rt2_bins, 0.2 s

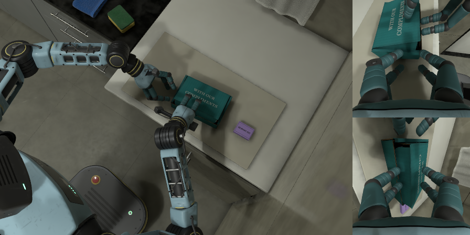R 568 -108 914, 70 20 -69, 67 16 73, 42, tips 18 -29 131, 19 29 132, -19 29 132, -19 -28 131. L 557 -6 892, 21 -74 -64, -96 -27 0, 31, tips 18 23 131, 19 -24 131, -19 -24 132, -19 23 131. Base. Camera 251 -322 2045, 22 19 -96, 67 -75 0

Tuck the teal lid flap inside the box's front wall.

0 130 128 130 128 128 128 159 128 128 128 128 128 128 128 128 128 128 128 128 128 128 128 128 128 128 184 128 128 128 128 128 128 128 128 128 128 128 128 128 128 128
